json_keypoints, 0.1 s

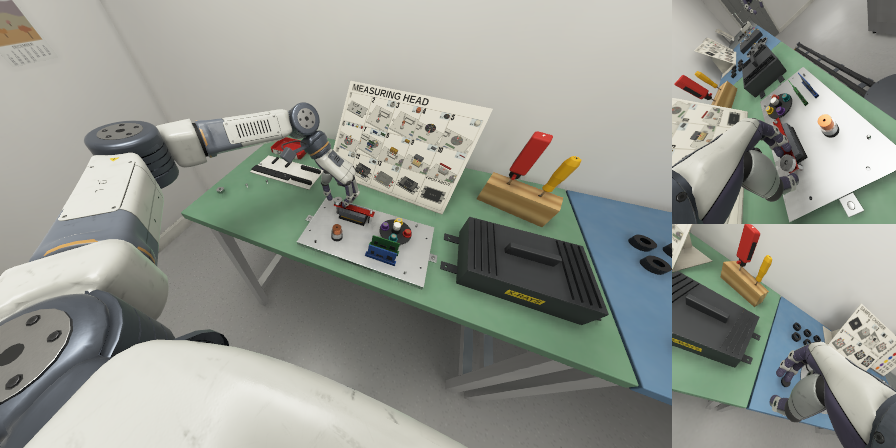R 395 -455 188, 0 0 -100, 98 -21 0, 28, tips 15 26 125, 24 68 125, 7 68 125, -10 40 66, -21 40 59. L 560 210 71, -1 1 -100, -1 100 1, 33, tips 15 -23 124, 24 -70 125, 6 -70 125, -10 -41 62, -22 -40 55. Base. Head 23 49. Camera 122 31 508, 60 26 -76, 39 -92 0
{"right": {"points": [395.0, -455.9, 307.5, 371.6, -450.6, 187.6, 418.1, -460.4, 187.5], "thumb": [15.5, 25.8, 124.8], "index": [23.8, 68.2, 125.2], "middle": [6.6, 68.3, 125.3], "ring": [-9.5, 40.3, 66.2], "little": [-21.1, 39.5, 59.5]}, "left": {"points": [560.3, 208.3, 191.3, 559.2, 236.5, 71.7, 560.0, 183.7, 70.9], "thumb": [14.9, -22.6, 124.3], "index": [23.8, -70.3, 125.2], "middle": [6.4, -70.3, 124.9], "ring": [-9.7, -40.5, 62.1], "little": [-21.9, -39.8, 55.3]}, "base": [0.0, 0.0, 0.000], "head": [0.401, 0.856]}

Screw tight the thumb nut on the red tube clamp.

{"right": {"points": [395.0, -456.4, 307.4, 371.6, -451.0, 187.4, 418.1, -460.8, 187.4], "thumb": [15.1, 25.5, 124.8], "index": [23.8, 68.3, 125.2], "little": [-21.0, 39.5, 59.6]}, "left": {"points": [559.1, 209.6, 192.3, 549.0, 233.7, 72.3, 570.5, 186.1, 72.3], "thumb": [14.9, -23.6, 124.3], "index": [23.8, -70.5, 125.2], "middle": [6.4, -70.5, 124.9], "ring": [-9.7, -40.5, 64.1], "little": [-21.6, -39.8, 56.8]}, "base": [0.0, -0.1, 0.000], "head": [0.398, 0.856]}
